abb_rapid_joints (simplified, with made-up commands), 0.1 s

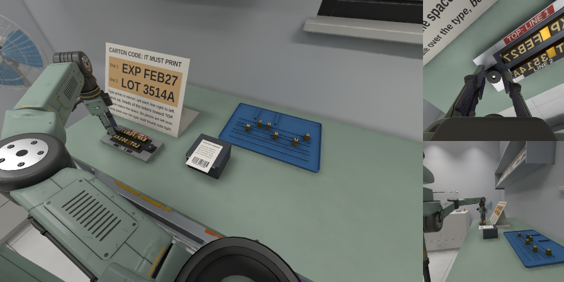R joints -88 103 96 54 76 93 -106, 557 577 870, 0 0 -100, -64 -77 0, 35. Torso joints 588. Base. Head 21 46. Camera 231 28 1318, 64 24 -73, 35 -94 0
MoveAbsJ [-87.6,103.3,95.6,54.2,75.9,93.1,-106.3], v10, fine, tool0;
g_MoveTo 35.3;
Set_torso [588.4];
Set_base [0.0,0.0,0.0];
Set_head [20.6,46.5];

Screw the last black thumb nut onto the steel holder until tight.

MoveAbsJ [-87.5,104.1,97.4,54.3,74.3,92.1,-137.1], v80, fine, tool0;
Set_base [0.0,0.1,0.0];
